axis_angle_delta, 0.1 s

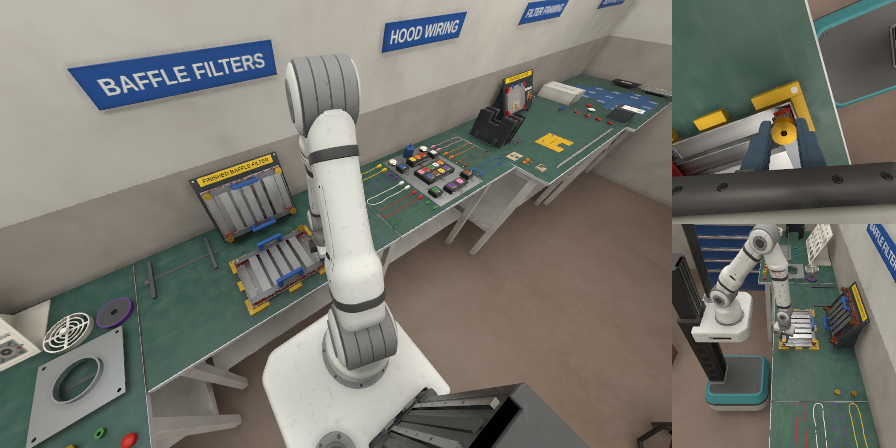R 371 -97 53, 0 0 -100, -96 28 0, 24. Base. Camera -13 107 769, 53 -36 -77, -56 -83 0

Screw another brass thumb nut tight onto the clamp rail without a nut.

position: 0.0 0.0 0.0; rotation: 0.00 0.00 -1.00 28.7; gripper: 2.0
